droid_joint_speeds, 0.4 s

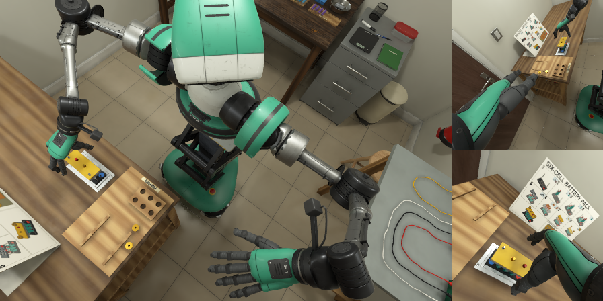R joints 123 71 -118 127 -117 62 -119, 472 -229 986, -1 -1 -100, 100 4 -1, 96, tips 15 -12 123, 24 105 124, 6 100 125, -10 40 66, -21 39 59. L joints 52 96 -8 102 125 -98 -12, 342 387 1223, -17 -9 -98, -79 61 8, 49, tips 69 -87 87, 34 -146 93, 6 -157 98, -23 -147 95, -49 -123 82. Torso joints 261. Base. Camera 439 268 1798, -39 -15 -91, -62 77 14

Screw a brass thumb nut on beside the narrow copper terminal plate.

[0.14, -0.07, -0.11, -0.01, 0.07, -0.07, -0.02, 0.11, 0.000, 0.033, 0.001, 0.000, -0.022, 0.003, 0.000, -0.025, 0.001, 0.000, 0.000, 0.000, 0.000, 0.000, 0.000, -0.02, -0.02, 0.04, -0.01, -0.01, -0.02, 0.01, 0.49, 0.000, 0.000, 0.000, 0.000, 0.000, 0.000, 0.000, 0.000, 0.000, 0.000, 0.000, 0.000, 0.000, 0.000, 0.000, -0.003, 0.000, 0.000, 0.000]
